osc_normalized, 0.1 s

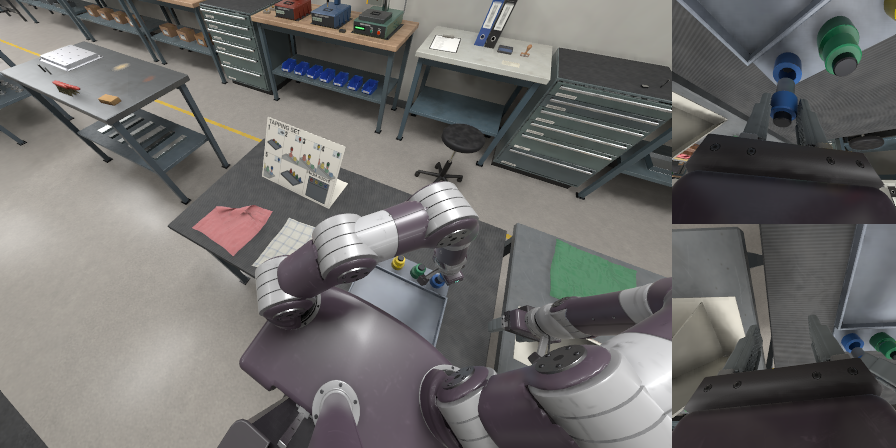R 319 -338 151, 0 0 -100, -20 98 0, 64. L 424 -154 107, 28 -26 -93, 68 73 0, 36. Base. Camera 2 33 854, 46 28 -85, 51 -86 0

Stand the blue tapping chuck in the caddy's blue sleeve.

[0.000, 0.000, 0.000, 0.000, 0.000, 0.000, -0.35, -0.001, 0.005, -0.023, 0.000, 0.000, 0.000, 0.50, 0.000, 0.000, 0.000]
